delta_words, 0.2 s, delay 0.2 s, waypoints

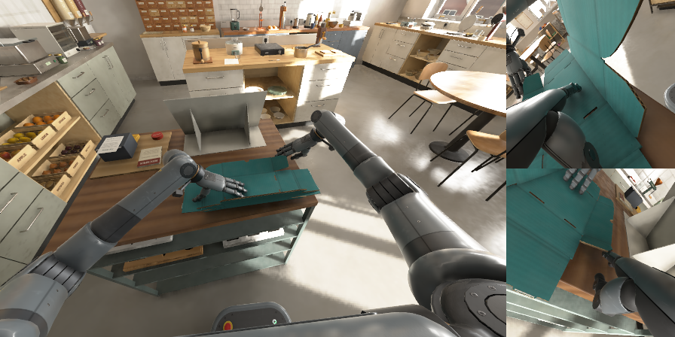R 217 549 585, 11 99 12, -99 10 7, 53, tips 28 82 93, 34 148 89, 6 153 102, -22 146 95. L -140 559 373, -6 100 2, -99 -6 -13, 96, tips 22 36 109, 33 -143 96, 6 -156 98, -22 -148 92. Base. Camera 1414, 0 72 69, 100 0 0

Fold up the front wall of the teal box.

R left 35 down 6 near 1 tipnear 1 cw 1 close 6t500500500i499488514m500501499r500501498 L left 4 down 18 tipnear 1t497495504i500500501m500510511r500500500 B500500500
